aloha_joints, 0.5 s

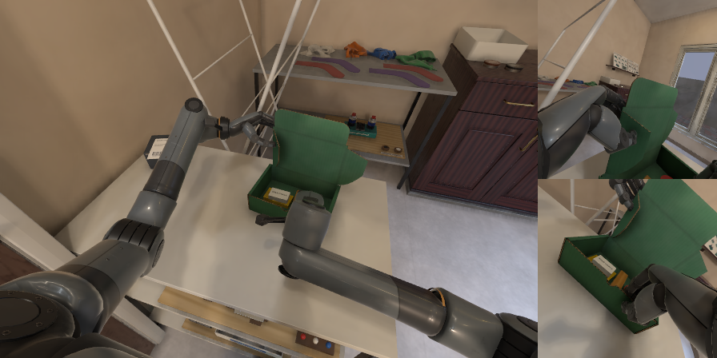R joints 42 26 -70 110 2 -88 82, 515 52 858, 16 1 -99, 99 3 16, 0, tips 17 45 120, 25 59 125, 6 57 123, -13 54 121. L joints 35 26 7 73 96 -73 -12, 674 173 984, -12 -88 -46, -86 32 -39, 27, tips 17 -30 121, 26 -72 124, 6 -75 124, -15 -77 121. Torso joints 626. Base. Head 17 45. Camera 126 24 1384, 68 21 -70, 29 -96 0
[0.612, 0.454, 0.126, 1.268, 1.671, -1.275, -0.203, 0.28, 0.017, -0.030, 0.121, 0.026, -0.072, 0.124, 0.006, -0.075, 0.124, -0.015, -0.077, 0.121, 0.738, 0.453, -1.224, 1.928, 0.041, -1.539, 1.431, 0.00, 0.017, 0.045, 0.120, 0.025, 0.059, 0.125, 0.006, 0.057, 0.123, -0.013, 0.054, 0.121, 0.626, 0.000, 0.000, 0.000, 0.299, 0.782]

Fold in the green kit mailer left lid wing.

[0.574, 0.433, 0.106, 1.324, 1.629, -1.205, -0.095, 0.05, 0.018, -0.044, 0.118, 0.025, -0.058, 0.122, 0.006, -0.065, 0.123, -0.014, -0.068, 0.121, 0.731, 0.449, -1.236, 1.905, 0.049, -1.521, 1.434, 0.00, 0.019, 0.059, 0.113, 0.024, 0.044, 0.118, 0.006, 0.051, 0.121, -0.013, 0.050, 0.119, 0.625, 0.000, 0.000, 0.000, 0.299, 0.782]
